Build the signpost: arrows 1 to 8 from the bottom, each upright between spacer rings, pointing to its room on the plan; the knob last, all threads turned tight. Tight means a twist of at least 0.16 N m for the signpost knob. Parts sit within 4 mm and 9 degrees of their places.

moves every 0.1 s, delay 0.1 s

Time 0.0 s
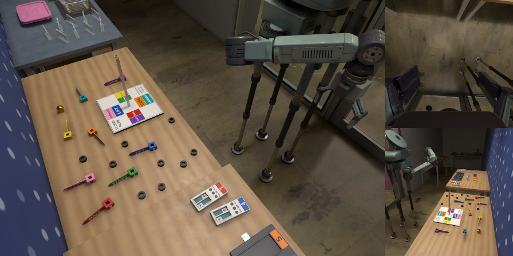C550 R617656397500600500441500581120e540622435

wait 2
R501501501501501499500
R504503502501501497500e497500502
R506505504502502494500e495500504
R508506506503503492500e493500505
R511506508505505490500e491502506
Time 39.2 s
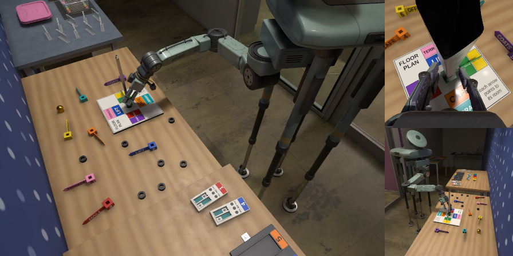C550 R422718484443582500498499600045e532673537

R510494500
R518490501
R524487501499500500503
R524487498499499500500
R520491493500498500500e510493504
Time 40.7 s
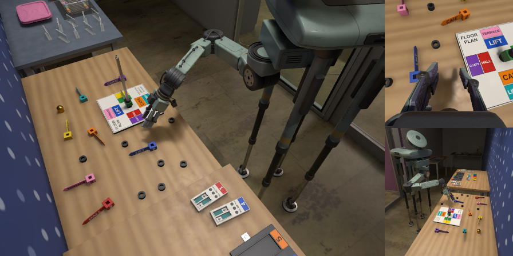C550 R451717442445582483469500595048e527673534

R516510455499491500500e473503480
R513508464499493500500e479504484
R509506475499495500500
R505505483500496500500
R502504491
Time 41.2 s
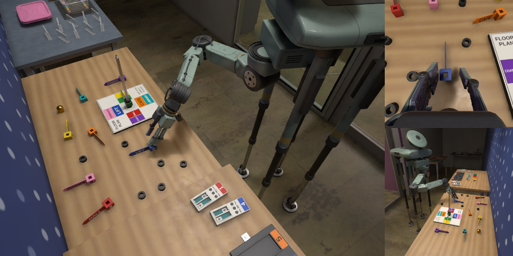C550 R457721423448582476458500591048e514676526

hold
R500501499
hold
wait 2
R500504501500499500500
R501509501
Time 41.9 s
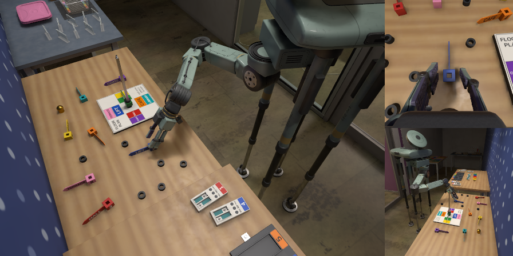C550 R458722422448582475456500590048e512677524

R501515501500499500500
R500518500
R500514500
R500508500500500499475
R500503500
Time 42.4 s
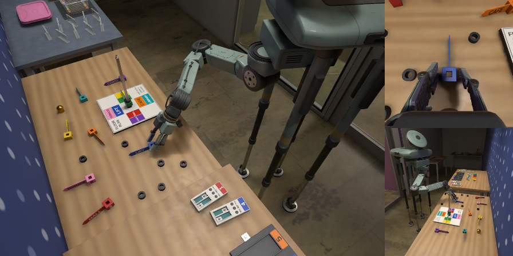C550 R458729422448582475455500589048e514681524

R500502500
hold
hold
hold
hold
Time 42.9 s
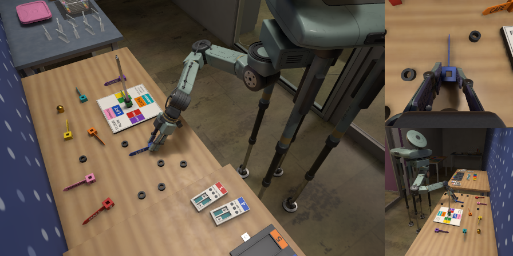C550 R458730422449582475455500589031e514681524

hold
R500495500
R500488501
R499476502e498484503
R497466506e500478506
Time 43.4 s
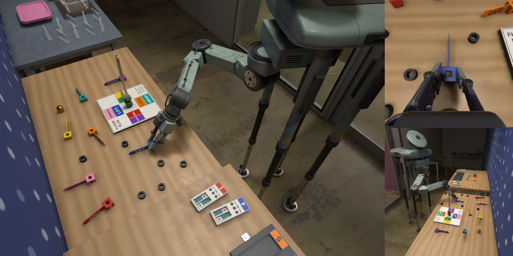C550 R458727422449582475455500589031e514680524

R492456513e504473509
R488453521e510473512
R485451526e514472514
R484452527e515475513
R484451527500501501500e513475511
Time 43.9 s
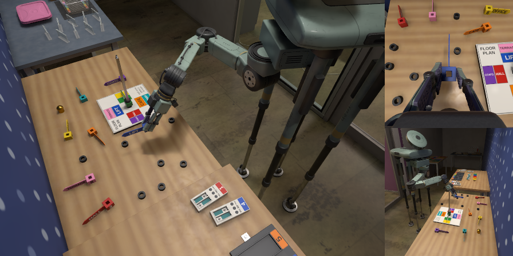C550 R453704431449582475455500589031e517667529

R484449526500502501500
R485450525500502500500
R484449525e507476503
R484449525500501500500
R483450526
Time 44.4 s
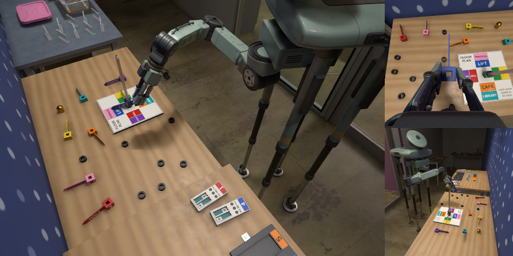C550 R445678444449582475457500590031e522655533

R482454529500500501500
R480456534500499501500e506484501
R479462537500498501500
R477465541500497500500
R475472544500497500500
